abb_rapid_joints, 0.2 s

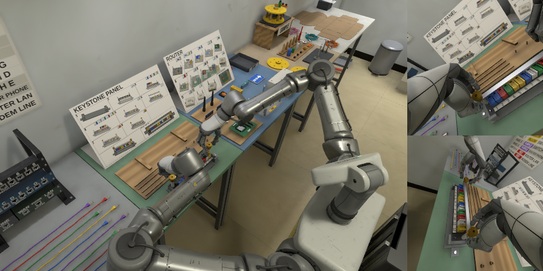R joints 110 68 -106 119 103 -31 6, 609 -132 96, 0 -1 -100, 49 87 0, 30, tips 15 28 134, 26 73 136, 7 73 135, -11 44 71. L joints 92 60 -84 129 59 -77 93, 608 107 94, 0 0 -100, -100 4 0, 30, tips 15 -28 134, 26 -73 135, 7 -73 135, -11 -43 72. Torso joints 585. Base. Camera 122 562 995, 43 -57 -71, -77 -64 5
T_ROB_R: MoveAbsJ [109.7,68.1,-106.0,119.0,103.4,-31.5,6.5], vmax, fine, tool0;
T_ROB_R: g_MoveTo 29.5;
T_ROB_R: Set_thumb [14.8,27.7,134.3];
T_ROB_R: Set_index [26.1,73.3,135.6];
T_ROB_R: Set_middle [6.9,73.5,135.3];
T_ROB_R: Set_ring [-10.6,43.5,71.1];
T_ROB_L: MoveAbsJ [91.7,59.6,-83.6,128.9,58.5,-76.8,92.8], vmax, fine, tool0;
T_ROB_L: g_MoveTo 29.6;
T_ROB_L: Set_thumb [14.8,-27.6,133.6];
T_ROB_L: Set_index [25.8,-73.4,135.2];
T_ROB_L: Set_middle [7.0,-73.5,135.0];
T_ROB_L: Set_ring [-10.7,-43.1,71.5];
Set_torso [585.2];
Set_base [0.0,0.0,0.0];

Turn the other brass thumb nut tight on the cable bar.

T_ROB_R: MoveAbsJ [97.5,66.7,-87.4,110.3,120.7,-46.6,-25.9], vmax, fine, tool0;
T_ROB_R: g_MoveTo 29.4;
T_ROB_R: Set_thumb [14.5,27.5,134.3];
T_ROB_R: Set_middle [6.9,73.3,135.2];
T_ROB_R: Set_ring [-10.6,43.3,70.5];
T_ROB_L: MoveAbsJ [94.3,54.2,-84.3,127.0,62.5,-90.3,111.3], vmax, fine, tool0;
T_ROB_L: g_MoveTo 29.4;
T_ROB_L: Set_thumb [14.5,-27.6,133.6];
T_ROB_L: Set_index [26.4,-73.8,135.2];
T_ROB_L: Set_ring [-10.7,-43.1,71.6];
Set_base [0.1,0.0,0.0];
